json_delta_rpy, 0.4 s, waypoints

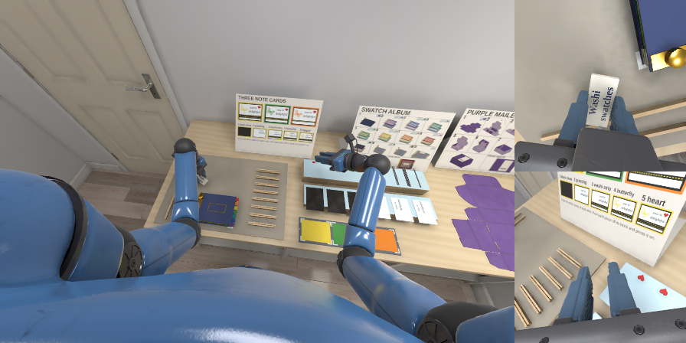R 630 -151 197, 46 67 -58, 78 -62 -10, 22. L 503 374 60, 1 0 -100, -90 43 -1, 31. Base. Head 11 57. Camera 99 14 843, 53 11 -84, 20 -98 0

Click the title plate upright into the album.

{"right": {"position": {"x": -0.2, "y": -0.2, "z": 0.1}}, "left": {"position": {"x": -51.8, "y": -51.3, "z": 21.6}, "rotation": {"roll": 0.1, "pitch": 0.2, "yaw": 12.3}, "grip": 0.22}, "base": {"forward": 0.0, "left": -0.1, "turn_left": 0.0}, "head": {"pan": -0.1, "tilt": 0.0}}
